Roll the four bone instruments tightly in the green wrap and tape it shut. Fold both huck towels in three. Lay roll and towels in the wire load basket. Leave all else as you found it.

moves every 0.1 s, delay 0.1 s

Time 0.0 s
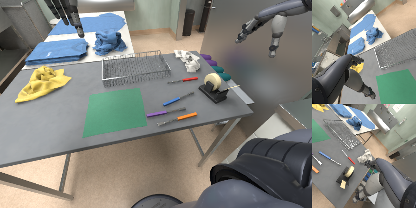C548 R581544360500600500452500588096t515488623i521606624m504606625r487607622l472604602e624554296 L442530361500600500548500412096t515512623i521394624m504394625r487393622l472396602e413518279 E472548

hold
R500498500 L500498500
R500493500e500493500 L500493500e500493500
R500486499e500486499 L500486499e499486500
R499481499e500480499 L500481499e499480500
R499476499e500477501 L500476499e501477500
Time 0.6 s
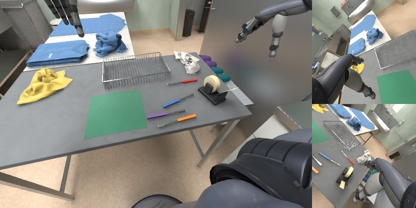C548 R580544360500600500452500588096t515488623i521606624m504606625r487607622l472604602e623554296 L442530361500600500548500412096t515512623i521394624m504394625r487393622l472396602e413518279 E472548

R500471500e499475504 L500471500e503475500
R500474500e499477502 L500474500e502476500
R500479500e500479500 L500479500e500479500
R500480500e500480499 L499481500e499480500
R500478500e500479500 L499478500e500479500
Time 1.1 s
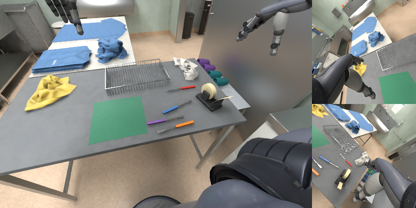C548 R580543360500600500452500588096t515488623i521606624m504606625r487607622l472604602e623554297 L442529361500600500548500412096t515512623i521394624m504394625r487393622l472396602e414517279 E472548

R500478500e500478500 L500478500e500478500
R500478500e500478499 L500478500e500478500
R500479499e500478499 L500479499e499479500
R500479499e500479500 L500479499e499479500
R499478500e500478500 L500478500e500478500
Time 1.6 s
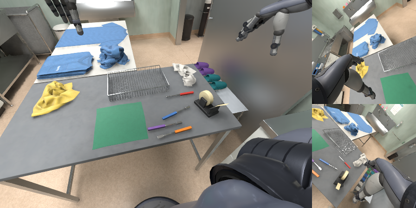C548 R581543360500600500452500588096t515488623i521606624m504606625r487607622l472604602e623554297 L442529361500600500548500412096t515512623i521394624m504394625r487393622l472396602e414517279 E472548

R499479500e500478499 L499479500e499478500
R500484500e502481496 L500485500e497481500
R500491500e501489496 L500492500e498489500
hold
R500500500
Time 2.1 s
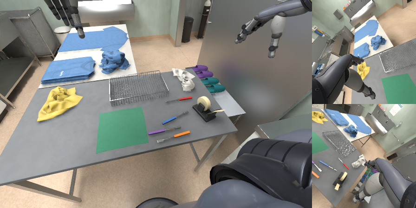C548 R580545360500600500452500588096t515488623i521606624m504606625r487607622l472604602e624555296 L442531361500600500548500412096t515512623i521394624m504394625r487393622l472396602e413518279 E472548

hold
hold
hold
B500500496
B500500484
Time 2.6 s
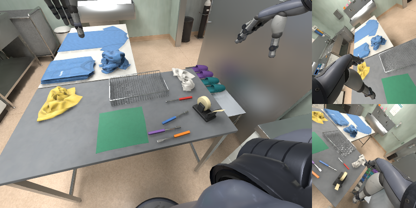C548 R580544360500600500452500588096t515488623i521606624m504606625r487607622l472604602e624554296 L442530361500600500548500412096t515512623i521394624m504394625r487393622l472396602e413518279 E472548

B500500466
R503500499 L503499500 B500500449
B500500440
L504499500 B500500439
B500500445
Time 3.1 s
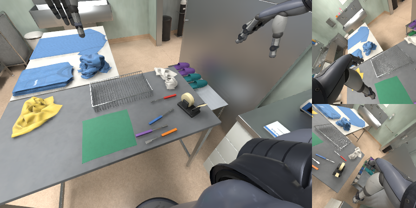C548 R581545360500600500452500588096t515488623i521606624m504606625r487607622l472604602e623555296 L443530361500600500548500412096t515512623i521394624m504394625r487393622l472396602e413518279 E472548

B500500458
L496500499 B500500476
R497499500 L496500499
R497499501 L496500499
hold
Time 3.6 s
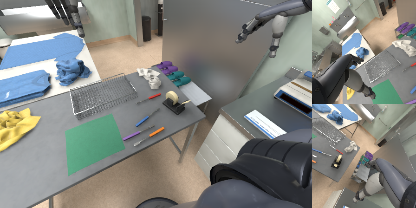C548 R581544360500600500452500588096t515488623i521606624m504606625r487607622l472604602e623554296 L442530361500600500548500412096t515512623i521394624m504394625r487393622l472396602e413518279 E472548

hold
hold
hold
hold
hold
E501500
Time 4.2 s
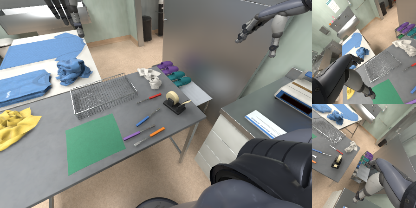C548 R581544360500600500452500588096t515488623i521606624m504606625r487607622l472604602e623554296 L442530361500600500548500412096t515512623i521394624m504394625r487393622l472396602e413518279 E472548

E517505
E544513
E571521
E583524
E571520
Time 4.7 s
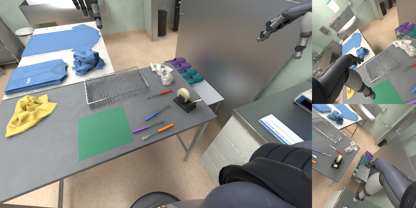C551 R603543344500600500470500595096t515488623i521606624m504606625r487607622l472604602e633553272 L468529370500600500530500405096t515512623i521394624m504394625r487393622l472396602e424517295 E483551

hold
hold
hold
hold
hold
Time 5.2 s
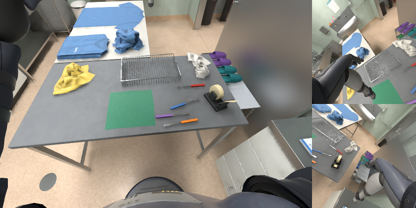C554 R623543322500600500490500599096t515488623i521606624m504606625r487607622l472604602e638553246 L495528375500600500511500401096t515512623i521394624m504394625r487393622l472396602e437516310 E494554

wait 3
R500501500
R500502500500501500500
R500504501499501500500
R499507502499502500500
R499509503499503501500e499505502
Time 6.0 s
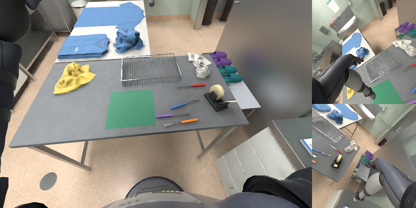C554 R623544322500600499491501600096t515488623i521606624m504606625r487607622l472604602e638553246 L495528375500600500510500401096t515512623i521394624m504394625r487393622l472396602e437516310 E494554

R500511503498503501500
R499512503498503501500
R498515504498504500500e500506499
R497517505498504500500e499508503
R496518505497504501500e499509503
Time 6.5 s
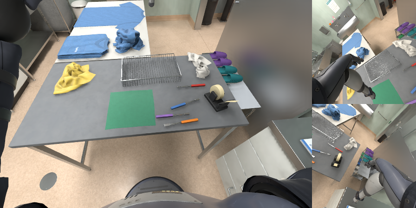C554 R623551324499600496497504600096t515488623i521606624m504606625r487607622l472604602e638555246 L495528375500600500511500401096t515512623i521394624m504394625r487393622l472396602e437515310 E494554

R496519506497504501500e499509502
R494523506497505501500e499511501
R492523507497505501500e498511504
R490524507497504501500e498512504
R488524508498503501500e498511504
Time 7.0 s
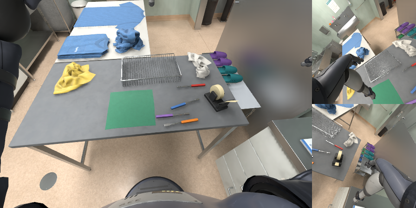C554 R619563327496599490505510599096t515488623i521606624m504606625r487607622l472604602e637561247 L495528375500600500510500401096t515512623i521394624m504394625r487393622l472396602e437516310 E494554

R486526509498503501500e497513506
R483526510498503501500e497513507
R480526510498503501500e496515510
R478526510498502501500e496514511
R475525510499501501500e496512510
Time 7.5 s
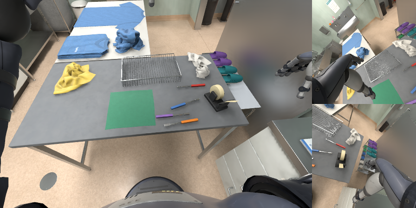C554 R609578333493599486511515598096t515488623i521606624m504606625r487607622l472604602e635569252 L495528375500600500511500401096t515512623i521394624m504394625r487393622l472396602e437516310 E494554

R472524509499500501500e495513512
R470523509e494513514
R468521509500499501500e494512515
R466520509501498501500e494511515
R464518508501498500500e493511518
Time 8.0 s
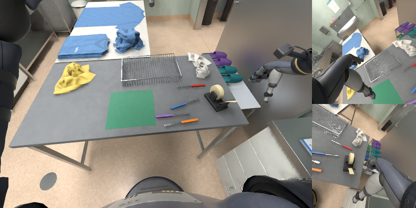C554 R592590338492599485510516598096t515488623i521606624m504606625r487607622l472604602e632575260 L495528375500600500511500401096t515512623i521394624m504394625r487393622l472396602e437516310 E494554

R463516506501497500500e493509518
R463514505502496500500e493507518
R463513504502496500500e493505518
R463512502502496500500e493503518
R464510501503496500500e493503517
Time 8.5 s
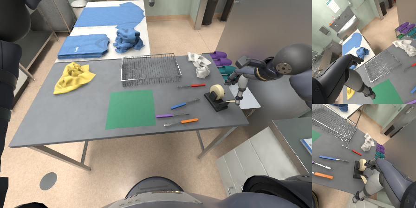C554 R572598341494599487503513599096t515488623i521606624m504606625r487607622l472604602e628578270 L495528375500600500510500401096t515512623i521394624m504394625r487393622l472396602e437516310 E494554

R465509499503495500500e493501517
R466507498503495500500e493498518
R469506497503495499500e494497517
R471505496503495499500e494497516
R473505495503496499500e494496516
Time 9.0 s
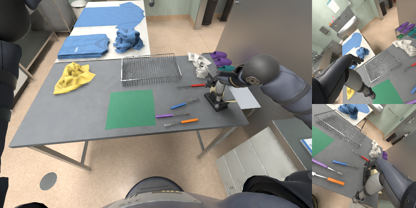C554 R555602340497600492494507600096t515488623i521606624m504606625r487607622l472604602e625578280 L495528375500600500510500401096t515512623i521394624m504394625r487393622l472396602e437516310 E494554

R476504495503496500500e495495514
R479503495502495500500e495495512
R481503494502496499500e495495512
R483503494502496499500e496495511
R485503494502497500500e497495509
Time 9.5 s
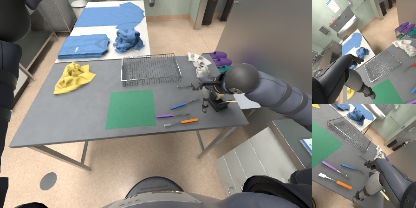C554 R544604337499600497486503599096t515488623i521606624m504606625r487607622l472604602e622575287 L495529375500600500511500401096t515512623i521394624m504394625r487393622l472396602e437516310 E494554

R488502495502497500500e497495507
R490502496502497499500e497495507
R492502496e497495507
R494501496501498500500e498497504
R495500497e499499502
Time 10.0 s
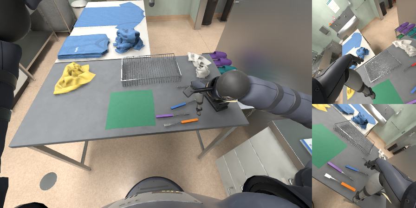C554 R539605335500600500482500598096t515488623i521606624m504606625r487607622l472604602e620573291 L495528375500600500511500401096t515512623i521394624m504394625r487393622l472396602e437516310 E494554

Re498498502
hold
R500500500
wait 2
R499504499t500505501i500495501m500494500r500494500l500496502
R499509498t500512501i500488501m500488500r500488500l500491505
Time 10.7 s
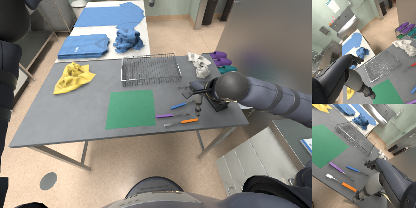C554 R538605334500600500481500598096t515488623i521606624m504606625r487607622l472604602e620573291 L495528375500600500510500401096t515512623i521394624m504394625r487393622l472396602e437516310 E494554

R498514498t500511501i500487501m500488500r500488500l500492504
R498517497t500513500i500488500m500488500r500488500l500494503
R498518497t500512500i500489500m500488500r500488500l501492503
R498517497t500512500i500489500m500488500r500488500l501492502
R497517497t500512500i500489500m500488500r500488500l500490502
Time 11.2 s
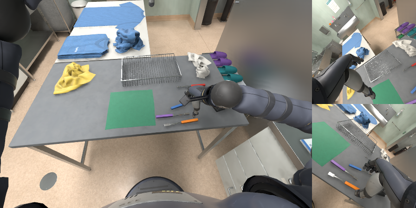C554 R537614333500600500482500598064t515507624i521586626m504587625r488587622l472592608e620576289 L495528375500600500511500401096t515512623i521394624m504394625r487393622l472396602e437516310 E494554

R497518497t500511500i500489500m500488500r500488500l500487500
R498518498500500499500t500509500i500495500m500495500r500495500l500488500
R499518498t500502500i500495500m500495500r500495500l500496500
R499518498t500502500l500497500
R499518498i500497500m500498500
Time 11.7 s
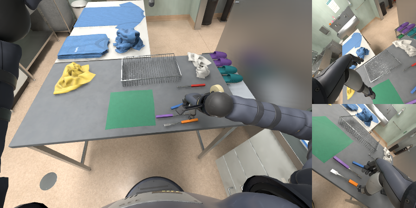C554 R536624332501600500481500598040t515519624i521574626m504574625r488574622l472577609e619581287 L495528375500600500511500401096t515512623i521394624m504394625r487393622l472396602e437516310 E494554

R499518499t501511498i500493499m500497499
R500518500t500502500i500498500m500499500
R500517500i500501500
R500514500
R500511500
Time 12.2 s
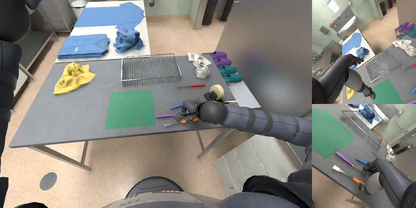C554 R536633332501600500481500598034t515523624i521571625m504572625r488573622l473575609e618584285 L495528375500600500510500401096t515512623i521394624m504394625r487393622l472396602e437516310 E494554

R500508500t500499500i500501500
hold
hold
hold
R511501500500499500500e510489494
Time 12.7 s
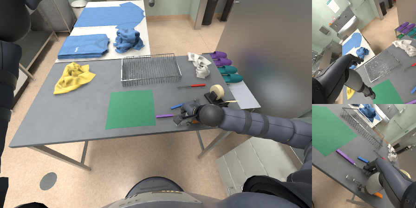C554 R536636332501600500481500598036t515521624i521572625m504572625r488573622l473575609e618585284 L495528375500600500510500401096t515512623i521394624m504394625r487393622l472396602e437516310 E494554

R523502501e518480487
R528501501500499500500
R526502501
R520508500500499500500
R513513501
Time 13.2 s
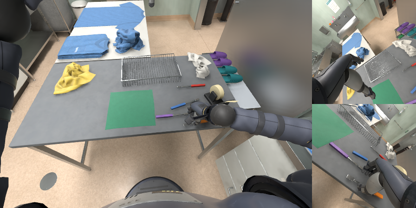C554 R547637332501600500480500598036t515521624i521572625m504572625r488573622l473575609e627576277 L495529375500600500510500401096t515512623i521394624m504394625r487393622l472396602e437516310 E494554

R506510500
R502504500
hold
R500499500
hold
hold
